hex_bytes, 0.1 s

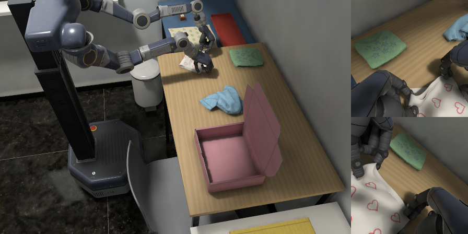R 130 1120 1232, 1 100 -3, 100 -1 8, 29, tips 15 25 124, 23 69 126, 6 69 125, -10 40 66, -21 39 60. L 139 1097 1360, -30 87 -40, -94 -21 26, 0, tips 18 -41 124, 22 -55 123, 6 -36 72, -10 -40 66, -21 -40 59. Base. Camera 1996, -1 78 63, 100 1 0

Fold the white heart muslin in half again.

800800800800800800D978048337F38007E77F98007EC7F9800800800800800800800800800800800800FFF800800800800800800800800800800800800800800800800800800
